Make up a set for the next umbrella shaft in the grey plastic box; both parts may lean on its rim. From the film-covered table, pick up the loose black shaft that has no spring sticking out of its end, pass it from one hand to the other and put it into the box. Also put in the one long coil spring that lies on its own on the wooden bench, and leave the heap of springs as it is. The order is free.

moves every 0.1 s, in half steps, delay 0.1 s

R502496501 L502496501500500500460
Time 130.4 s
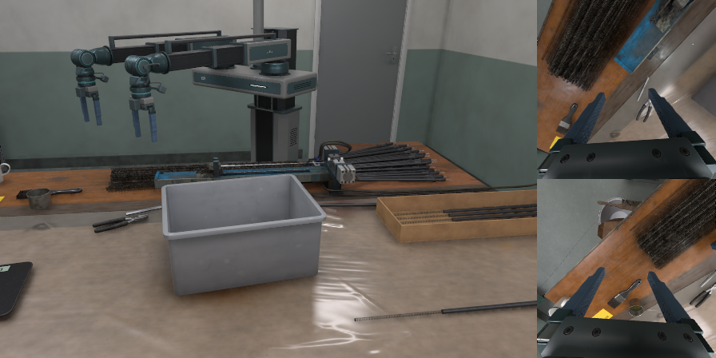C522 R322609650500600500579500439080e337546670 L389609597500600500579500439080e404546618

R500496507499500502500 L504496512500502500460
R498496513495500504500 L510496528500506500460
R495494526492500504500 L519496551501510498500
R491494535490500508500 L528496571501516498460
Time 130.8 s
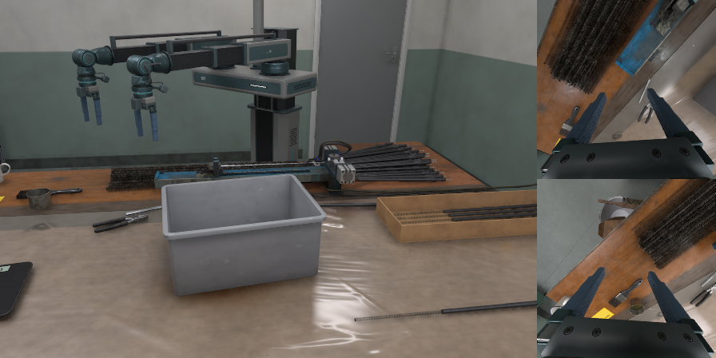C522 R321609653498600497579500439080e338546674 L391609603501600500577500436061e406546623

R489494543488500511500 L531496587503520499468
R487492549487500513500 L535496600504522498500
R486490551487500513500 L537496603502524497500
R485490552487502513500 L537496603502524497500
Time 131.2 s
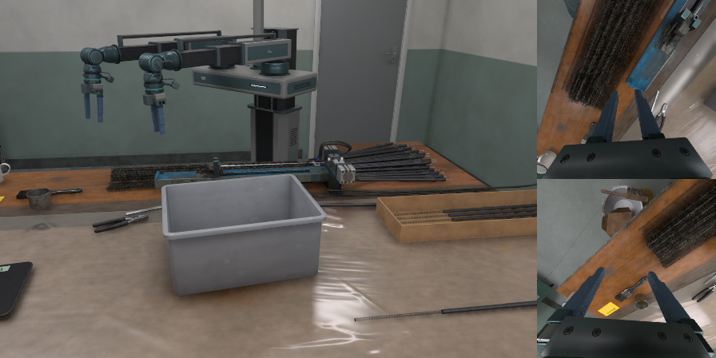C522 R319608661490599489579501439080e340546685 L397609620502600502567500426029e411546636

R484488554487502513500 L538496602504524498500
R483486556487502516500 L538496602504524498500
R482484557487502516500 L538496602504526498500
R483484558487502516500 L540496603504526498500
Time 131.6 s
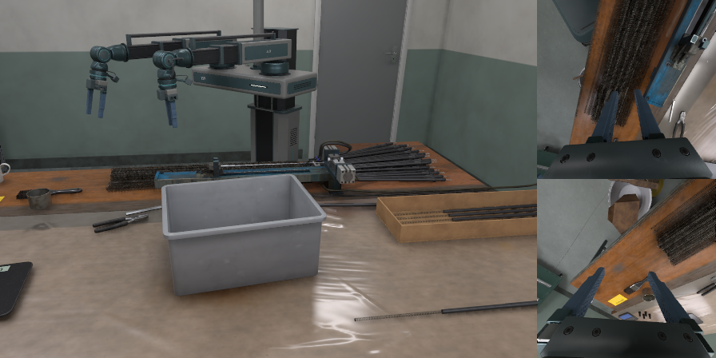C522 R314606674479595479578503438080e344546705 L405609645505600503550501413029e420546661

R482484560490504515500 L540496603504528498500
R481482562490504515500 L540496603504528498500
R479480561489504517500 L539496597504528498500
R480480559490504515500 L536496591504526498500
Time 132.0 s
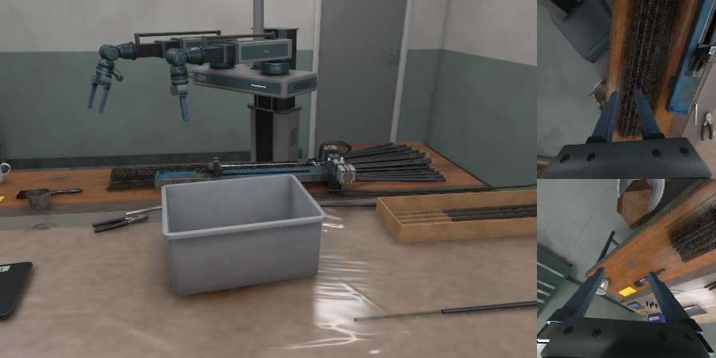C522 R310603685470591472576506436080e347546717 L412608664507600504534502406029e426546676

R482482553493504514500 L533496581504524498500
R485484545494504513500 L527496568504520498500
R490486537496504509500 L522498550503516499500
R493490529496504507500 L516498537503512499500
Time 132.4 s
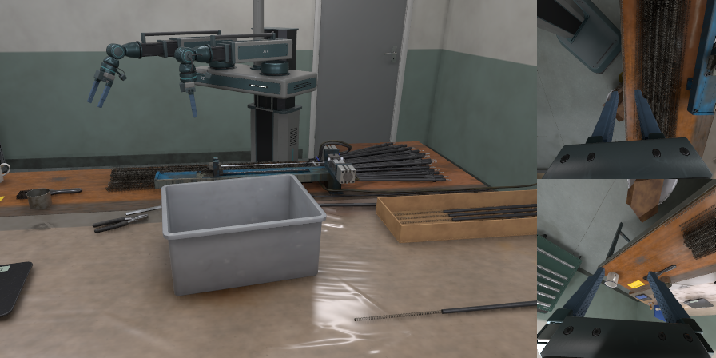C522 R306600695460586468574510433080e350546730 L418608680509599505517504402029e432546691

R496492517 L511498524501508498500
L505498511500504500500
hold
hold
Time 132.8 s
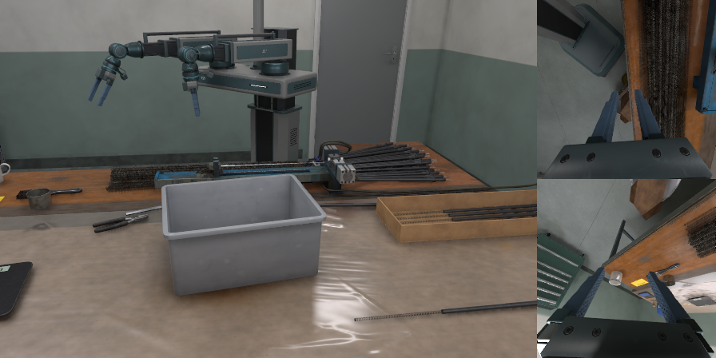C522 R305599698458585468573510432080e351546734 L420608684510599505512504401029e434546696

hold
hold
R503496502
L503498502
hold
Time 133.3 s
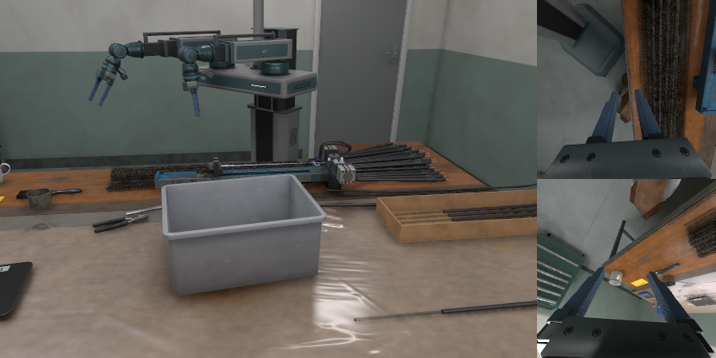C522 R306599698458585468573510432080e351546734 L420608684510599505512504401029e434546696

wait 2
R502500501 L502500501
R502508501e500510500 L502508501e498510499
R502518501e502522501 L502520501e498522499
R502528501e502532501 L502530501e498532499
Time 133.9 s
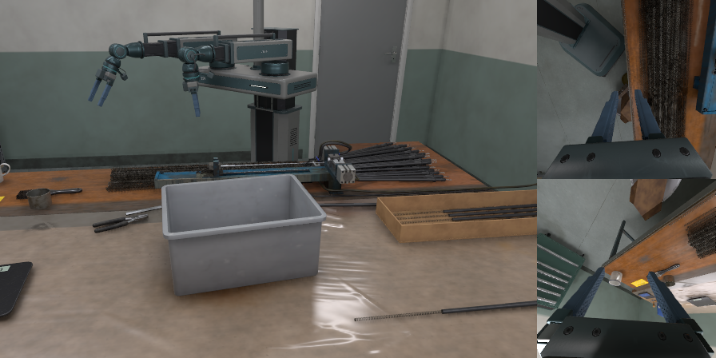C522 R306600698458585468573510432080e351547734 L420609684510599505512504401029e435547696

R502538501e501538498 L502540501e500538500
R502548501e498544496 L502548501e500544500
R502556501e494544494 L502556501e503544499
R502554501e496544495 L502556501e503544499
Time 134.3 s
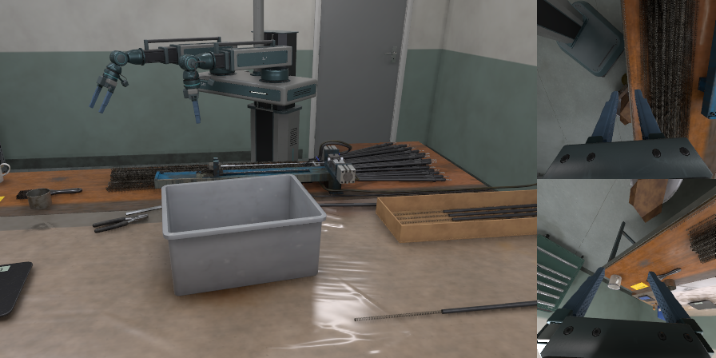C522 R306608698458585468573510432080e351555734 L420617684509599505512504401029e435555696

R502548501498500503500e500544500 L503554499e501544498
R502550501e500544500 L501556498e498544499
R502548501e500544500 L502554501e498544499
R502550501e500544500 L502554501e500544500
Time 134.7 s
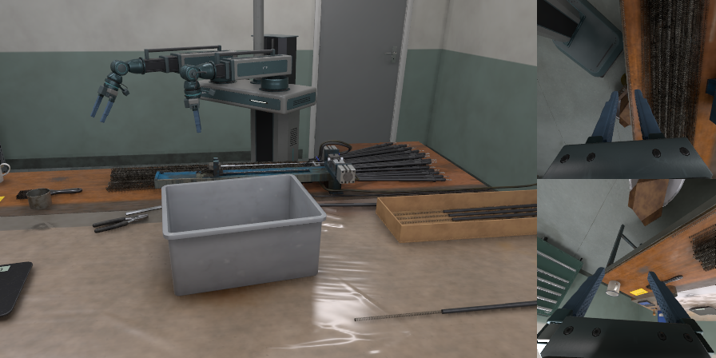C522 R306619698459586469573510432080e351565733 L420627684509599505512504401029e435565696

R502552501e498544499 L502556501e500544500
R502550501e498544499 L502556501e500544500
R502550501e500544500 L502554501e500544500
R502550501e500544500 L502556501e500544500
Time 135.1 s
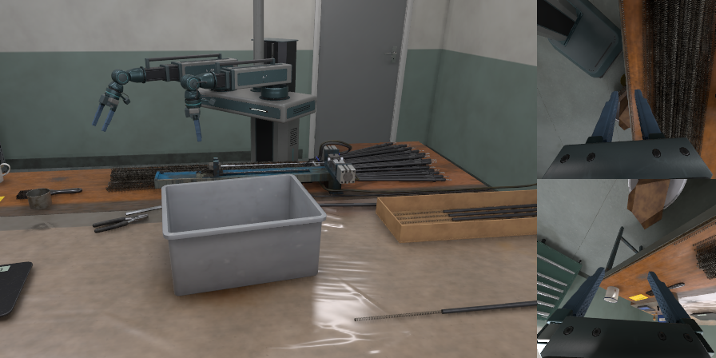C522 R306630698459586469573510432080e351577733 L420639684509599505512504401029e435577696

R502550501e500544500 L502554501e498544499
R502548501e500544500 L502554501e498544499
R502550501e500544500 L500554500e498544499
R502550501e498544499 L500554500e498544499
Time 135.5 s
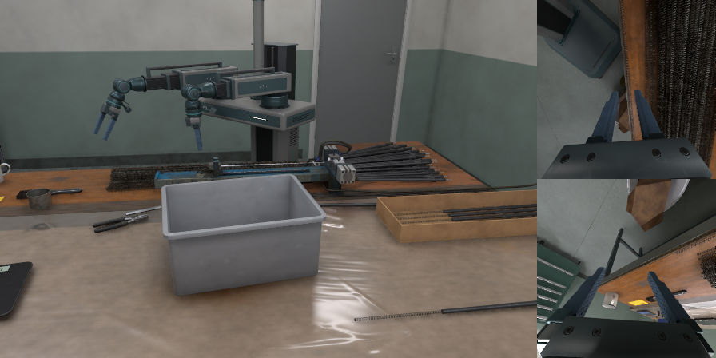C522 R306639698459586469573510432080e351585733 L420647684509599505512504401029e435585696

R502548501e500544500 L502554501e500544500
R502546501e502544501 L502552501e500544500
R502540501e503544502 L502544501e498544499
R502530501e505536503 L502534501e497536498
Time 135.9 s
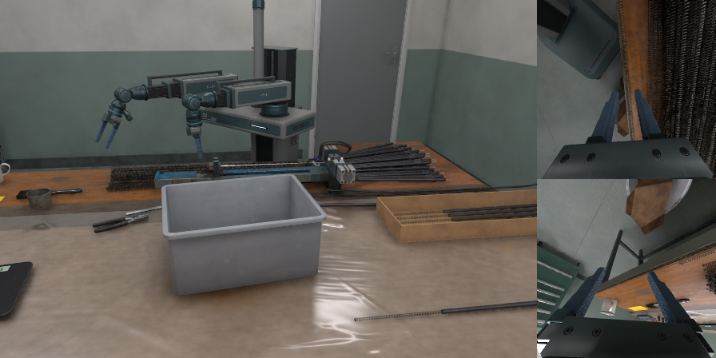C522 R306649699459585468573510432080e351595734 L420657684509599505512504401029e435595696

R502516501e503520502 L502518501e498520499
hold
L502498501
hold
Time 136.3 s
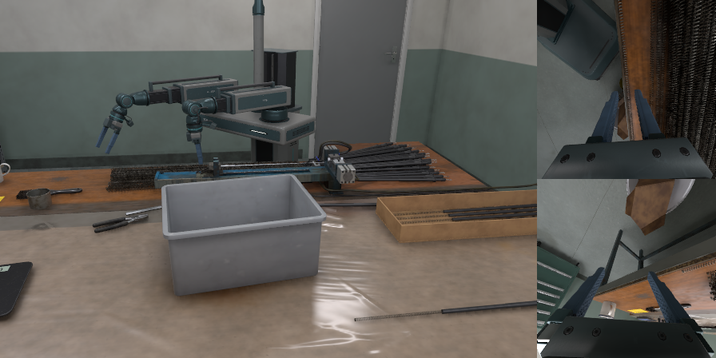C522 R306653699458585468573510432080e351600734 L420662684510599505512504401029e435600696

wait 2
R502498501
R502500501 L502500501
R502502501 L502502501
R502502501 L502504501
R502502501 L502504501
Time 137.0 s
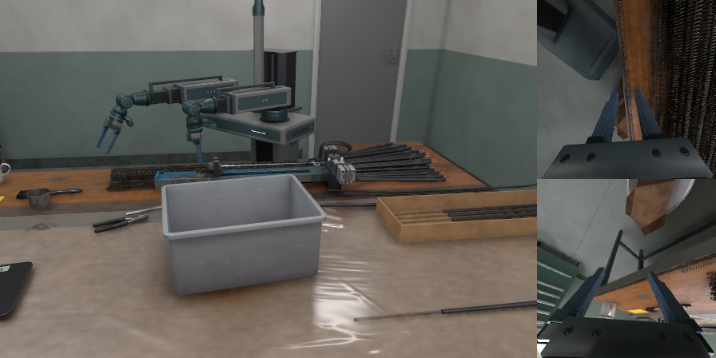C522 R306654699458585468573510432080e352601734 L420663684510599505512504401029e435601696

R502504501 L502504501
R500506500 L500506500
R500506500 L500506500
R502506501 L502508501
